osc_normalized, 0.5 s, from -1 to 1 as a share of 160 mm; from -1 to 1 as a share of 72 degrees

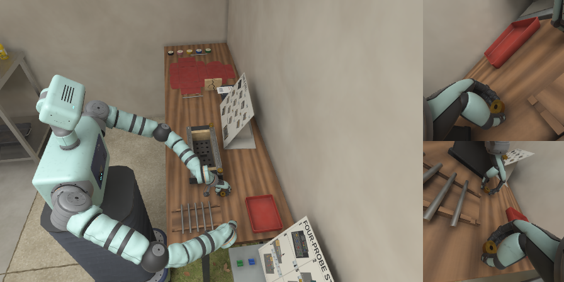R 582 -203 873, 0 0 -100, 58 82 -1, 21, tips 13 24 104, 19 58 105, 5 57 105. L 583 7 873, 0 0 -100, -100 -8 0, 21, tips 13 -23 104, 20 -57 105, 5 -56 104. Base. Camera 428 -725 2026, 9 69 -72, 99 -13 0

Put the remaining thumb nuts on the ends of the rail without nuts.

[-0.027, 0.056, 0.063, 0.001, 0.001, 0.028, 0.86, 0.000, 0.000, 0.000, 0.000, 0.000, 0.000, 0.000, 0.000, 0.000, 0.010, -0.001, 0.100, 0.001, 0.001, 0.007, 0.84, 0.001, 0.018, 0.008, 0.000, 0.000, 0.000, 0.000, -0.012, 0.006, 0.000, 0.000, 0.000]
